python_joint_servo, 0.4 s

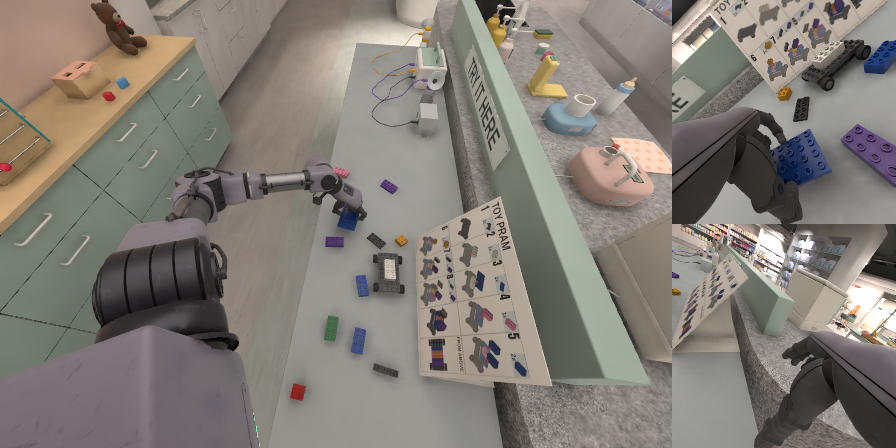R joints -33 81 136 32 -30 52, 411 -302 191, 11 24 -96, 94 30 18, 96, tips 15 -12 123, 26 105 124, 5 106 125, -16 106 122, -40 102 103. L joints -12 61 95 82 -49 -37, 418 516 38, 0 0 -100, -85 53 0, 34, tips 14 -13 113, 24 -80 115, 5 -44 69, -12 -41 61, -27 -39 55. Torso joints 520. Base. Head 68 57. Camera 186 65 770, 20 50 -84, 93 -37 0
right.servo_j([-0.573, 1.411, 2.378, 0.558, -0.518, 0.901])
right.gripper.move(0.096)
right.move_thumb(0.015, -0.012, 0.123)
right.move_index(0.026, 0.105, 0.124)
right.move_middle(0.005, 0.106, 0.125)
right.move_ring(-0.016, 0.106, 0.122)
right.move_little(-0.040, 0.102, 0.103)
left.servo_j([-0.217, 1.068, 1.662, 1.430, -0.847, -0.654])
left.gripper.move(0.034)
left.move_thumb(0.014, -0.013, 0.113)
left.move_index(0.024, -0.080, 0.115)
left.move_middle(0.005, -0.044, 0.069)
left.move_ring(-0.012, -0.041, 0.061)
left.move_little(-0.027, -0.039, 0.055)
torso.move(0.520)
base.move(0.000, 0.000, 0.000)
head.move(1.190, 0.998)

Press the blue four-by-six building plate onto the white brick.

right.servo_j([-0.553, 1.384, 2.384, 0.592, -0.545, 0.857])
left.servo_j([-0.258, 1.064, 1.927, 1.162, -0.867, -0.247])
left.gripper.move(0.019)
left.move_thumb(0.015, -0.023, 0.112)
left.move_index(0.023, -0.071, 0.113)
left.move_middle(0.005, -0.044, 0.068)
left.move_ring(-0.012, -0.041, 0.060)
